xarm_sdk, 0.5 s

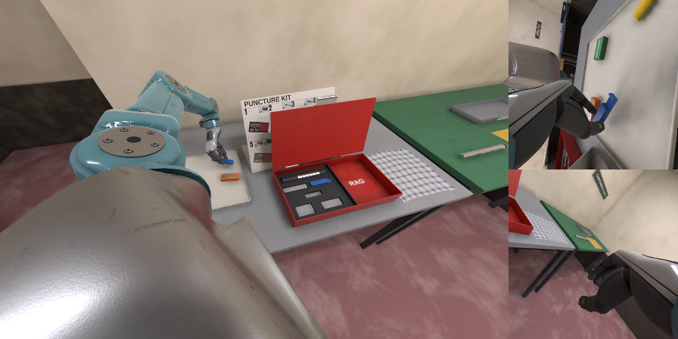R 540 -251 174, 34 3 -94, 94 9 34, 37, tips 15 21 124, 21 73 125, 4 73 125. L 275 576 49, 33 -35 -88, 73 68 0, 5, tips 14 -31 124, 15 -60 126, 7 -43 69. Base. Head 57 49. Camera 104 66 581, 36 55 -75, 84 -54 0
right.set_servo_cartesian([540.3, -251.3, 174.1, 160.1, 0.0, 95.7])
right.set_gripper_position(327)
right.move_thumb(15.3, 20.8, 123.9)
right.move_index(21.0, 72.9, 125.1)
right.move_middle(4.2, 72.5, 125.1)
left.set_servo_cartesian([274.7, 575.7, 48.8, 179.7, 28.6, 132.7])
left.set_gripper_position(48)
left.move_thumb(14.2, -31.4, 124.1)
left.move_index(15.3, -60.3, 125.7)
left.move_middle(6.6, -43.3, 69.1)
base.move(0.0, 0.0, 0.0)
head.move(57.0, 48.9)

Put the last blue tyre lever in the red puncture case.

right.set_servo_cartesian([540.1, -251.5, 174.2, 160.0, 0.0, 95.7])
right.set_gripper_position(329)
right.move_thumb(15.4, 20.6, 123.9)
right.move_index(21.0, 73.1, 125.1)
right.move_middle(4.2, 72.7, 125.1)
left.set_servo_cartesian([242.3, 514.4, 106.2, 180.3, 28.7, 116.7])
left.set_gripper_position(0)
left.move_thumb(17.5, -53.3, 117.2)
left.move_index(18.8, -38.9, 117.5)
left.move_middle(6.7, -43.4, 64.0)
base.move(0.1, -0.3, 0.0)
head.move(56.9, 48.9)
